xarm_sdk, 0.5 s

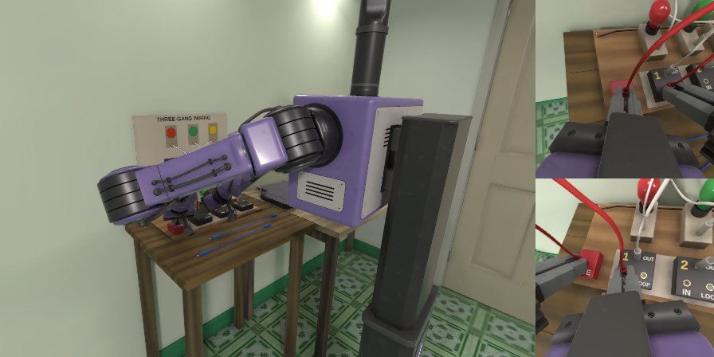R 592 67 57, 69 18 -70, 26 -97 0, 10. L 604 157 60, 65 -30 -70, -42 -91 0, 10. Base. Camera -231 648 498, 62 -73 -29, -75 -66 3
right.set_servo_cartesian([591.8, 66.6, 56.8, -179.7, -45.6, 14.6])
right.set_gripper_position(88)
left.set_servo_cartesian([604.4, 157.5, 59.6, 180.0, -45.7, -24.8])
left.set_gripper_position(88)
base.move(0.0, 0.0, 0.0)

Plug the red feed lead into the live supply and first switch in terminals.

right.set_servo_cartesian([594.9, 67.0, 54.7, -179.8, -45.5, 14.6])
right.set_gripper_position(224)
left.set_servo_cartesian([607.4, 158.8, 57.5, 180.0, -45.6, -24.8])
left.set_gripper_position(224)
base.move(0.4, 0.0, 0.0)
